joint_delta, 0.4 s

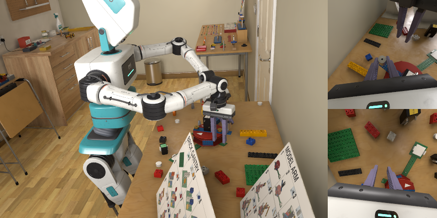R joints 83 26 -85 72 -96 91 157, 559 -156 899, 0 0 -100, -93 36 0, 35. L joints 93 27 -114 86 -82 23 -5, 597 -14 902, 37 -61 -70, -86 -51 0, 29. Torso joints 364. Base. Camera 588 -1322 1607, -20 88 -42, 98 17 -10

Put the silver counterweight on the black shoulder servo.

L485502506493508494484472 B500500500
